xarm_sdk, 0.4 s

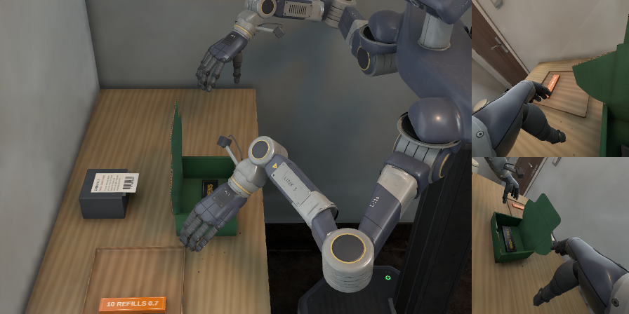R 501 -231 1019, 18 13 -97, 68 70 22, 96, tips 15 -12 123, 21 106 124, 4 106 125, -13 107 122, -28 104 102. L 545 216 900, 27 -9 -96, -72 -68 -14, 85, tips 15 3 125, 21 -96 126, 4 -97 126, -13 -97 121, -28 -97 106. Base. Camera 478 1131 1830, -1 -79 -62, -100 1 0
right.set_servo_cartesian([500.8, -231.2, 1019.0, 167.3, 2.5, 135.4])
right.set_gripper_position(850)
right.move_thumb(15.0, -12.1, 123.1)
right.move_index(21.1, 105.7, 124.2)
right.move_middle(4.0, 106.4, 125.3)
right.move_ring(-12.5, 106.7, 121.6)
right.move_little(-28.1, 104.4, 102.2)
left.set_servo_cartesian([545.0, 216.0, 899.8, -171.9, -14.2, -48.6])
left.set_gripper_position(749)
left.move_thumb(14.9, 3.1, 124.5)
left.move_index(21.2, -96.4, 125.6)
left.move_middle(4.1, -96.6, 125.7)
left.move_ring(-12.6, -96.8, 121.5)
left.move_little(-27.8, -97.1, 105.7)
base.move(0.0, 0.0, 0.0)

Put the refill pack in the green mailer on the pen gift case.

right.set_servo_cartesian([500.8, -231.5, 1019.0, 167.4, 2.5, 135.4])
right.move_thumb(14.9, -12.0, 123.1)
right.move_index(21.1, 105.6, 124.3)
right.move_ring(-12.6, 106.7, 121.6)
left.set_servo_cartesian([589.6, 261.3, 890.6, -173.9, -15.2, -31.2])
left.set_gripper_position(751)
left.move_thumb(14.8, 3.2, 124.3)
left.move_index(21.2, -96.6, 125.6)
left.move_middle(4.1, -96.8, 125.7)
left.move_ring(-12.5, -96.6, 121.6)
left.move_little(-27.6, -97.0, 105.8)
base.move(-0.2, -0.2, 0.0)
